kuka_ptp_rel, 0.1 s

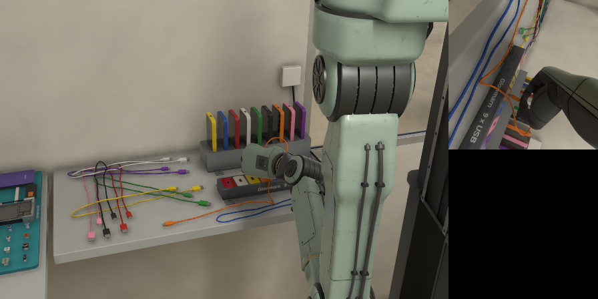R joints 88 -10 119 31 -41 -108, 150 -536 930, -26 -90 -35, 96 -28 1, 0, tips 23 48 130, 25 62 131, 8 54 78, -14 51 69. Torso joints 645. Camera 285 672 1612, -2 -88 -47, -100 2 -1

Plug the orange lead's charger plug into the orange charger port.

PTP_REL {A1 0.08, A2 0.45, A3 0.15, A4 -0.41, A5 -1.02, A6 0.90}
SET_thumb({thumb_x -0.5, thumb_y -1.0, thumb_z 1.0})
SET_index({index_x -0.5, index_y 0.9, index_z 1.0})
SET_middle({middle_x 0.0, middle_y 0.0, middle_z -1.1})
SET_ring({ring_x 0.0, ring_y 0.5, ring_z -1.1})
